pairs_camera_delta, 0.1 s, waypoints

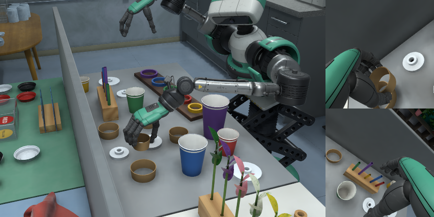R -90 -292 1349, 0 88 48, -95 16 -28, 96, tips 15 -12 123, 21 106 124, 4 106 125, -13 107 122, -28 104 102. L -68 96 1114, -16 89 42, 95 2 32, 53, tips 15 -13 125, 21 -81 125, 4 -81 125, -12 -76 122, -27 -77 110. Base. Camera 1495, 0 -88 -48

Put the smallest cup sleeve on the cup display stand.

R: position x=+0 y=-1 z=+0 rotation rx=-0.1 ry=-0.1 rz=+0.1 | L: position x=+30 y=-43 z=+79 rotation rx=+0.4 ry=+15.5 rz=+8.4 grip=-15 thumb thumb_x=+0 thumb_y=-3 thumb_z=+0 index index_x=+0 index_y=+2 index_z=+0 middle middle_x=+0 middle_y=+2 middle_z=+0 ring ring_x=+0 ring_y=+0 ring_z=+0 little little_x=+0 little_y=-2 little_z=+0 | base forward=+0 left=+0 turn_left=+0.0
